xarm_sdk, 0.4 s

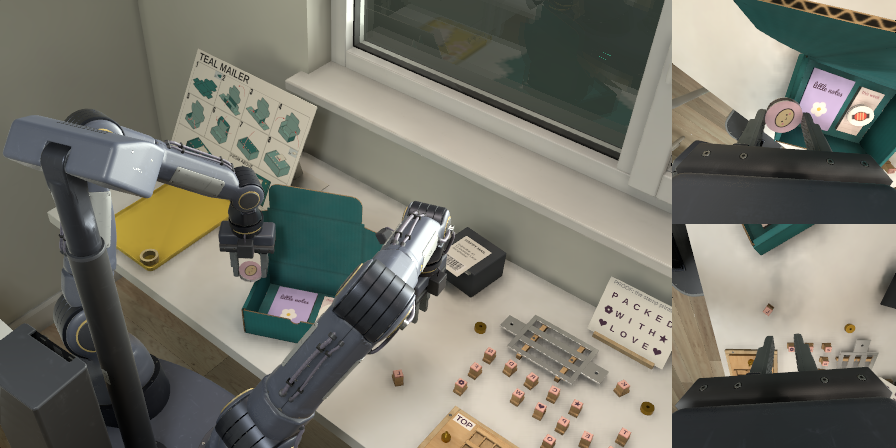R 464 -258 183, 0 0 -100, 100 1 0, 26. L 407 116 121, 0 1 -100, 55 -84 -1, 48. Base. Camera -485 -746 1343, 61 44 -66, 58 -81 0
right.set_servo_cartesian([464.5, -258.0, 183.0, 179.9, -0.1, 90.6])
right.set_gripper_position(203)
left.set_servo_cartesian([406.9, 115.9, 121.0, -179.4, -0.2, 33.3])
left.set_gripper_position(371)
base.move(0.0, 0.0, 0.0)

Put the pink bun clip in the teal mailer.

right.set_servo_cartesian([464.3, -258.3, 183.1, 179.9, -0.1, 90.6])
left.set_servo_cartesian([452.3, 29.1, 99.5, -179.8, -0.2, 32.8])
left.set_gripper_position(352)
